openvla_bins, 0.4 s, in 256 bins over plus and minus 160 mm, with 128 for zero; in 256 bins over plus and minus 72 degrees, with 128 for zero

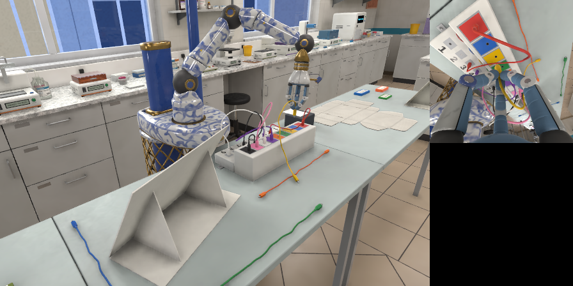R 343 -156 1183, -7 96 26, -30 23 -93, 3, tips 0 -14 147, 7 2 146, -8 2 147. Base. Camera 593, -4 -90 -42

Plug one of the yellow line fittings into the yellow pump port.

123 157 139 128 127 130 0 128 128 128 128 128 128 128 128 128 128 128 128
